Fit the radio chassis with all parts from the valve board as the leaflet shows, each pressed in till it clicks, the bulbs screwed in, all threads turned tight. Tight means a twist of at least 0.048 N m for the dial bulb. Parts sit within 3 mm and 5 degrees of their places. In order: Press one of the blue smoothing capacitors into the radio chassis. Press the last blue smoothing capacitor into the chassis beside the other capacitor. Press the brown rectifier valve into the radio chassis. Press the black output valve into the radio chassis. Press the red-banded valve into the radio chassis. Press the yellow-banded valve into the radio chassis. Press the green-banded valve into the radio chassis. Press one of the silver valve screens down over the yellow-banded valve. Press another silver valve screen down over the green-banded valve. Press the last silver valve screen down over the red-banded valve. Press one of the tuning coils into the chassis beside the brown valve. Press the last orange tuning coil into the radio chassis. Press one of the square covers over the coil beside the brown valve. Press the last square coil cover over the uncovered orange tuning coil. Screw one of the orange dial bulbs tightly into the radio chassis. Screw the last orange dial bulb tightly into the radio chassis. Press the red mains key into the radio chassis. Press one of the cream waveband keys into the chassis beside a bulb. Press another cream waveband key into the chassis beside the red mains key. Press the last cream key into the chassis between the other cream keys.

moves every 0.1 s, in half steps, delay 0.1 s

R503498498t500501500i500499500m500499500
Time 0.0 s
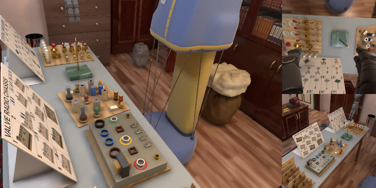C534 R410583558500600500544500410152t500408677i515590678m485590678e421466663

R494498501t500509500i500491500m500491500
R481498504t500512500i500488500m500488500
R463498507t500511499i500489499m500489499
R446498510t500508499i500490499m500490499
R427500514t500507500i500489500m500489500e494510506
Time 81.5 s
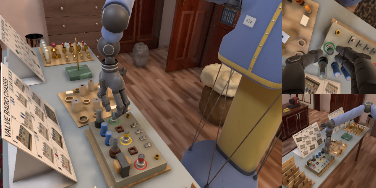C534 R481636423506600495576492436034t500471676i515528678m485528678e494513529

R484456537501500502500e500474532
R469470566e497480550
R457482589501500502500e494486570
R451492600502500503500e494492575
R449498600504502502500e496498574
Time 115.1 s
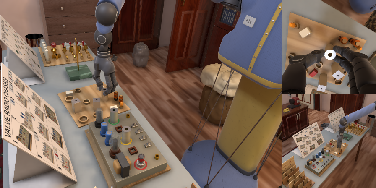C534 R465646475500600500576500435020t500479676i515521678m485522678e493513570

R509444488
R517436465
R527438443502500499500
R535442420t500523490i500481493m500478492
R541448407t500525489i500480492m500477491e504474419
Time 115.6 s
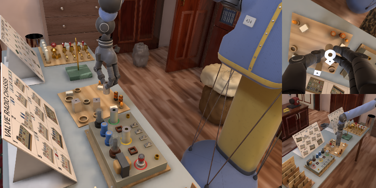C534 R470630463500600500576500435020t500479676i515521678m485522678e494504561

R546456400e507476411
R547460397e507486408
R547466397e509492407
R549468396e513492405
R547470393
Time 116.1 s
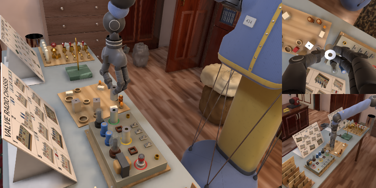C534 R483620434500600500576500435020t500479676i515521677m485521678e497498536

R548474394
R550478393
R549480392e529500398
R549480392e535496397
R551482392e540498397
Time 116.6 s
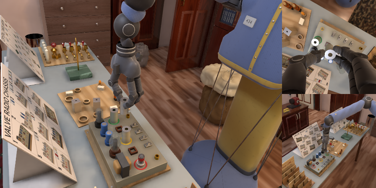C534 R493615407500600500576500435020t500479676i515521677m485521678e502497514

R551490395t500526488i500480492m500475490e552484394
R548496394t500527487i500478491m500474489e557490394
R545500401498498501500t500529486m500473488
R537512416i500477491
R529524437
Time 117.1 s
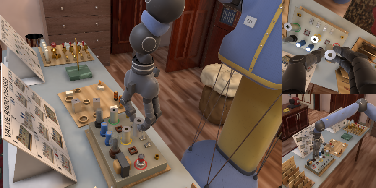C534 R506614376500600501576500435019t500479676i515520677m485521678e517497481

R521532456
R514530476
R507522492
R503512498
hold
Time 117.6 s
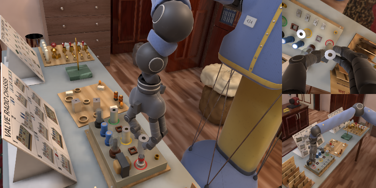C534 R509622370500600500576500436019t500479676i515520677m485521678e520502474

hold
hold
R503502501496500500500
R501506502492500498500
R501512502
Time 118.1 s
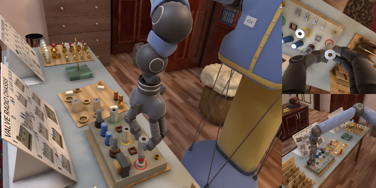C534 R509623369501600497577498436019t500479676i515520677m485521678e517504477

R501518502
R504528500e499518494
R502532499499500498500
R498532501497500495500
R495530503497500490500
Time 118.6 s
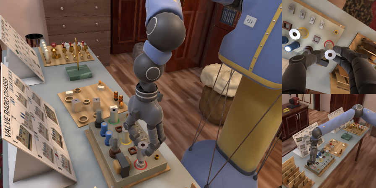C534 R509631370503600496576495436019t500479676i515520677m485521678e515509478

R495520503
R500512500
R504504500
R504502500
R506500499
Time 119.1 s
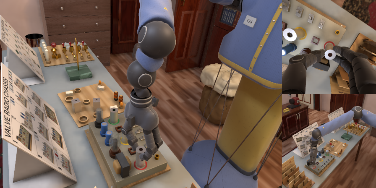C534 R508634370506600495576492436019t500479676i515520677m485521678e514512478

R511500499
R510500497499500503500
R506502499500500504500
R504504500501500506500
R503504498501500506500
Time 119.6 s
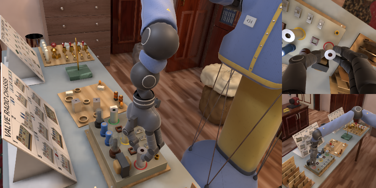C534 R509636370503600495576495436019t500479676i515520677m485521678e515512477

R502500499502500503500
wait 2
Rt500528487i500478491m500473488
hold
R503504498
R503510498
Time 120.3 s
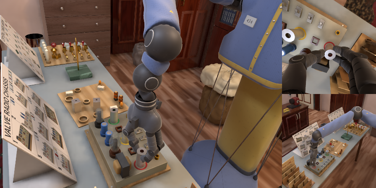C534 R509636370502600496576496436019t500479676i515520677m485521678e515512476

R503514501
R503516501
R503520501
R503524501t500529485m500475490
hold
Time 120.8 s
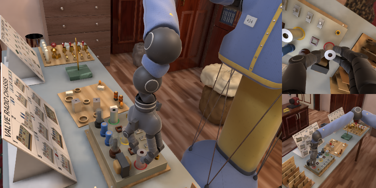C534 R509638370501600496576496436019t500479676i515520677m485521677e515514476

hold
R503512501
R503500501
R503494501
R504490500e506492494
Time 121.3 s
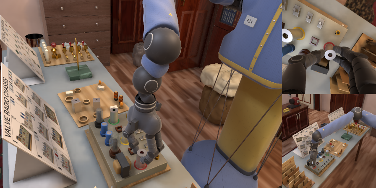C534 R509638370502600496577496436019t500479675i515520677m485521678e515514476

hold
hold
R502490499t500523491i500483494m500481493
Rt500508497i500494498m500493498
Rt500499500i500501500m500501500
Rt500498500i500502500m500502500
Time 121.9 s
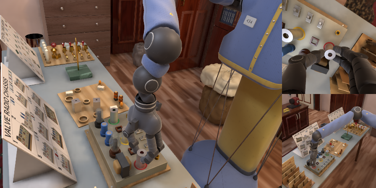C534 R509637370502600496577496436021t500478676i515521678m485522678e515512476

Rt500498499i500503499m500503499
R503496501t500498499i500502499
Rm500502500
Ri500501500
R503496501t500499501i500502501m500502501
R503486501t500499501
